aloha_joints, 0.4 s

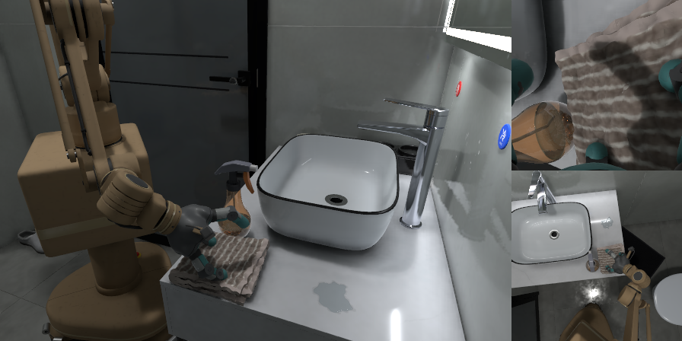R joints 84 59 151 49 80 98, 253 -592 57, 76 -9 -64, -64 8 -76, 103, tips 0 -62 119, 54 31 120, -54 31 120. Torso joints 24. Camera 96 -1112 480, 37 83 -43, 91 -41 0
[1.470, 1.021, 2.629, 0.859, 1.404, 1.714, 0.78, 0.000, -0.062, 0.119, 0.054, 0.031, 0.120, -0.054, 0.031, 0.120, 0.024]

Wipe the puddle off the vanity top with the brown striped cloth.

[1.469, 1.034, 2.634, 0.860, 1.403, 1.713, 0.67, 0.000, -0.053, 0.119, 0.047, 0.027, 0.119, -0.048, 0.028, 0.120, 0.024]
